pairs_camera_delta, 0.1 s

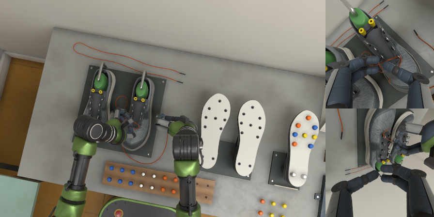R 1 32 1279, -56 -33 76, -82 11 -56, 3, tips 0 -11 129, 12 10 131, -12 9 130. L -130 38 1356, 28 -37 89, 56 81 16, 7, tips 0 14 132, 12 -9 131, -12 -9 131. Base. Camera 1452, -1 -13 -99

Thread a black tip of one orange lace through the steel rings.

R: position x=+0 y=+1 z=+0 grip=+1 thumb thumb_x=+0 thumb_y=+0 thumb_z=+0 index index_x=+0 index_y=+0 index_z=+0 middle middle_x=+0 middle_y=+0 middle_z=+0 | L: position x=+2 y=+2 z=-4 rotation rx=+20.7 ry=-4.4 rz=+14.8 grip=-3 thumb thumb_x=+0 thumb_y=-3 thumb_z=-2 index index_x=+0 index_y=+0 index_z=+0 middle middle_x=+0 middle_y=+0 middle_z=+0 | base forward=+0 left=+0 turn_left=+0.0
